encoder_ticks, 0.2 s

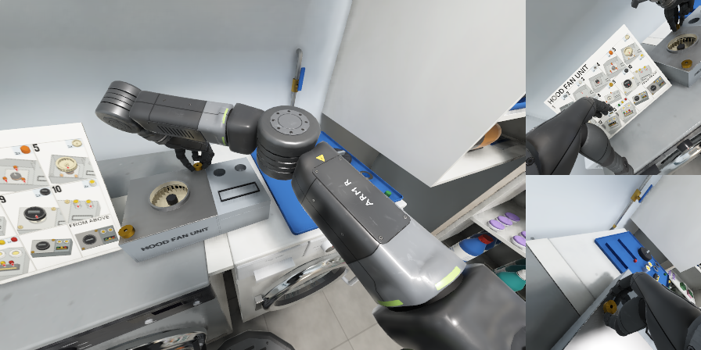R joints 109 -8 -94 52 72 -115 124, 582 3 111, 0 1 -100, 33 -95 0, 19, tips 15 30 124, 24 64 125, 6 64 125, -10 43 56, -22 42 51. L joints 124 100 -75 124 97 -92 20, 332 422 204, 0 0 -100, -100 9 0, 96, tips 15 12 123, 21 -106 124, 4 -106 125, -13 -107 122, -28 -104 102. Torso joints 204. Base. Head -20 35. Camera 142 -27 446, 69 -28 -67, -34 -94 5
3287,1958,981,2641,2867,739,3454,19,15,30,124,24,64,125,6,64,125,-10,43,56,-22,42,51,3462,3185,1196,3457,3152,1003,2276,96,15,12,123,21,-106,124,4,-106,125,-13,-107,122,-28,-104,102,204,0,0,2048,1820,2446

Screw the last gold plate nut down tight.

3296,2011,979,2748,2851,790,3385,20,14,29,124,24,65,125,6,65,125,-10,43,55,-21,41,52,3463,3185,1197,3457,3153,1001,2277,96,15,12,123,21,-106,124,4,-106,125,-13,-107,122,-28,-104,102,204,0,0,2048,1820,2446
